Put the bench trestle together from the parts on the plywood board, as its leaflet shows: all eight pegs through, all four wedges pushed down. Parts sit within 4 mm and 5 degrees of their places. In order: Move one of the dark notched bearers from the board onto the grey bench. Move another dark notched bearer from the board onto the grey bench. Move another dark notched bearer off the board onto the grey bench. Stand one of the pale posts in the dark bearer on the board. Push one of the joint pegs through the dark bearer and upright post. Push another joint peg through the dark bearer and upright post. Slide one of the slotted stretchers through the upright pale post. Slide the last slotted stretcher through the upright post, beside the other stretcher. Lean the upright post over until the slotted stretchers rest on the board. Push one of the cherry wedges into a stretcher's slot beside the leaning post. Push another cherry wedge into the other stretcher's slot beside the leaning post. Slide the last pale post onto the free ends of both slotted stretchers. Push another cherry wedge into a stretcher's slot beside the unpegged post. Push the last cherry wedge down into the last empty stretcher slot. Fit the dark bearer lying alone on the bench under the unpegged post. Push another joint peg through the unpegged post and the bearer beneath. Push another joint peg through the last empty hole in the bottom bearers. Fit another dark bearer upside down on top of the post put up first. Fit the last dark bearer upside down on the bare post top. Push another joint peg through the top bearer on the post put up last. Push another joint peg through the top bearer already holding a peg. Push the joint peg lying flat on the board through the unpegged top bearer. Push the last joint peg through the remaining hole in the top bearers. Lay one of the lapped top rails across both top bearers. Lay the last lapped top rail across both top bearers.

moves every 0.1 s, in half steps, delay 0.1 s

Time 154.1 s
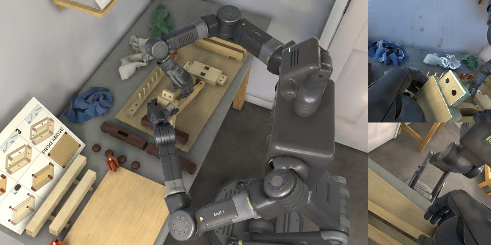C556 R489756465490599506590511457027t515526625i521568626m504568626r488568621l473571610e536706506 L473766450541555573587501451078t516500624i521407625m505407625r488407622l472410609e495759328

R502474498e502480498 L502502496500500500500t500501500i500498500m500498500r500498500l500498499
L499502492498500500500t500502500i500497500m500497500r500497500l500498499
L495494482t499508500i500496501m500493500r500493500l500491496
L488482471t499507500i500495500m500495500l500490496
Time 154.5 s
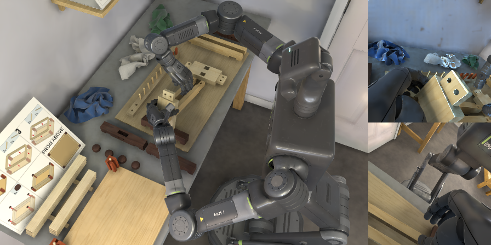C556 R489753466491599506590511457027t515526625i521568626m504568626r488568621l473571610e536704506 L473767448541556572587500450087t515504624i521403626m505403625r488403622l473408608e495758327

L481458463t500503500l499491496
L479440461t500499500
L484424469l499498499
L491420479
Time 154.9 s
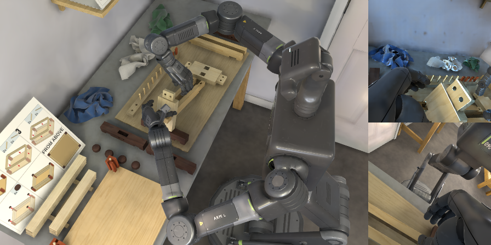C556 R489753465491599506590511457027t515526625i521568626m504568626r488568621l473571610e536704505 L469757442541556572587500451092t515507624i521400625m505400625r488399622l473400605e492753322

L495428490
L500446496
L502470500
hold
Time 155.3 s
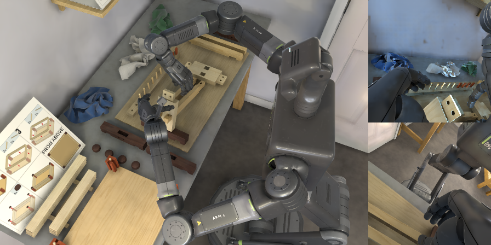C556 R489753465491599506590511457027t515526625i521568626m504568626r488568621l473571610e536704505 L468746440541556572587500451092t515507624i521400625m505400625r488399622l473401605e490748322

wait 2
Rt500499500i500502500m500500499 L502498498
Rt500491502i499511502m500491493r500495498l500498499
Rt500478502i497524502m501478476r501480485l503486495
Rt500470500i495530499m501478462r502474467l506472480
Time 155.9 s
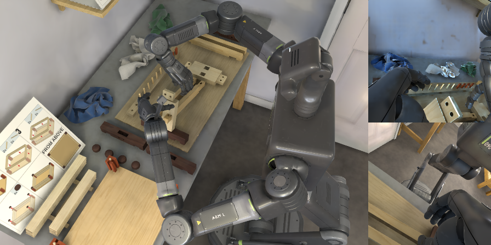C556 R489753465491599506590511457033t515520626i521576627m504561621r488564620l473569609e536704505 L468745440541556572587500451092t515507624i521400625m505400625r488399622l473401605e490748322

Rt500472497i495524496m502490463r502480458l506472462
Ri497513496m501497478r501492465l503486462
Rm500498491r500499480l500498475
Rm500499494l500501489
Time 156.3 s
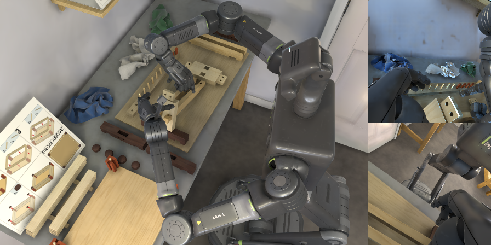C556 R489753465491599506590511457069t515489623i515603624m506544579r490539572l479539568e536704505 L468745440541556572587500451092t515507624i521400625m505400625r488399622l473401605e490748322

Rr500501496
hold
Rl500500498
hold
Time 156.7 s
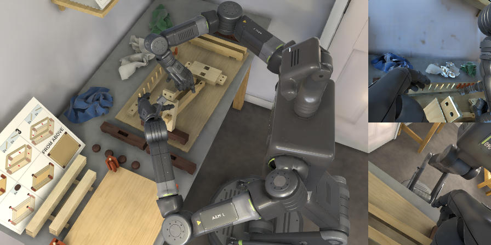C556 R489753465491599506590511457070t515488623i515603625m506543574r490540566l479539560e536704505 L468746440541556572587500451092t515507624i521400625m505400625r488399622l473401605e490748322

R502498502500504500500t500509502i500495501
R501500508498512498500t500515502i500489501
R499504520498522498500t500514501i500489500
R498510534496536496500t500510500
R497512546494546494500t500508499i500493499
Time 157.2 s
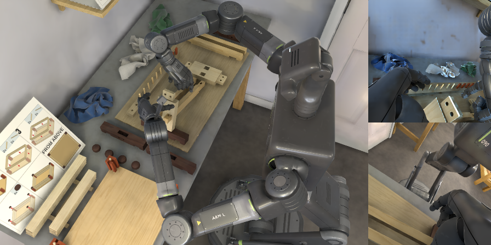C556 R489754468492600506585510448049t515503625i515590626m506543574r490540566l478539560e538705508 L468746440541556572587500451092t515507624i521400625m505400625r488399622l473401605e490748322

R496514556491556493500t500510500i500489500
R496516560491562493500t500511500i500488500
R496518562491564493500t500511500i500488500e542512529
R496518562493562492500t500509500i500488500
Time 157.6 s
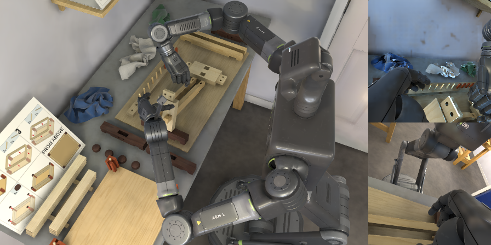C556 R488757479499600502560502420031t515515625i515578625m506543574r490540566l478539560e545709513 L468746441541556572587500451092t515507624i521400625m505400625r488399622l473401605e490748322

R496518562493562492500t500508500i500488500
R498518560493562492500t500509500i500495500
R498516560491564493500t500506500i500495500
R496516562492564495500t500506498i500492498
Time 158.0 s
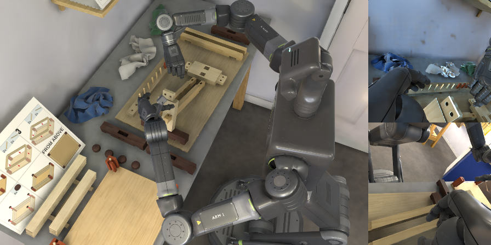C556 R487761491504600496521495402014t515526625i516567626m506543574r490540566l478539560e553712518 L469746441541556572587500451092t515507624i521400625m505400625r488399622l473401605e490748322

R496516560494562494500t500501500i499498500e539508519
R498518560493562492500t500505499i500496499e539506517
R498516560493562492500t501513496i502488496m500500498r500500498l500500498e539508515
R498516562491564493500t500499500i500501500m500500501r500500501l501500500e541510515
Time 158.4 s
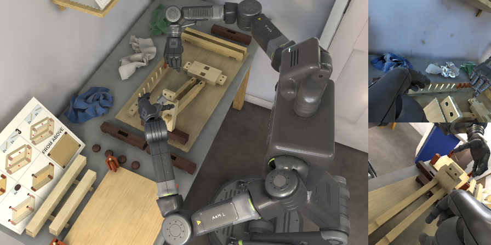C556 R486765504506599488478490403006t515531624i516561625m506543574r490540566l478539559e561714522 L469746441541556572587500451092t515507624i521400625m505400625r488399622l473401605e490748322

R498518562492564495500t500504499i500497499m500500499r500500499l501500499
R498518562491564493500t499494502i498508502m500500501r500500501l500500501
R498516560493562492500
R498516560493562492500i499505502
